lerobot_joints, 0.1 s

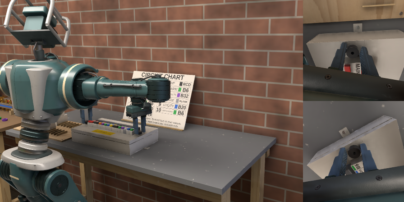R joints 96 79 -104 136 -95 83 -18, 308 -293 79, 0 0 -100, -96 27 0, 29. L joints 99 25 -105 125 -90 76 -7, 309 50 76, 0 0 -100, 96 -28 0, 28. Torso joints 412. Base. Camera -884 -1242 569, 78 58 -23, 59 -81 -3
{"right_j1.pos": 96.4, "right_j2.pos": 79.4, "right_j3.pos": -104.2, "right_j4.pos": 135.7, "right_j5.pos": -94.9, "right_j6.pos": 83.5, "right_j7.pos": -18.1, "right_grip.pos": 26, "left_j1.pos": 99.1, "left_j2.pos": 24.6, "left_j3.pos": -105.5, "left_j4.pos": 125.2, "left_j5.pos": -89.8, "left_j6.pos": 75.7, "left_j7.pos": -6.6, "left_grip.pos": 26, "t1.pos": 412.1, "forward.pos": 0.0, "left.pos": 0.0, "turn_left.pos": 0.0}

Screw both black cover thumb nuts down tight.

{"right_j1.pos": 95.2, "right_j2.pos": 79.1, "right_j3.pos": -102.9, "right_j4.pos": 135.1, "right_j5.pos": -94.8, "right_j6.pos": 83.7, "right_j7.pos": -44.8, "right_grip.pos": 26, "left_j1.pos": 98.6, "left_j2.pos": 24.8, "left_j3.pos": -105.1, "left_j4.pos": 125.7, "left_j5.pos": -90.1, "left_j6.pos": 76.1, "left_j7.pos": 20.3, "left_grip.pos": 26, "t1.pos": 412.1, "forward.pos": -0.1, "left.pos": -0.2, "turn_left.pos": 0.0}
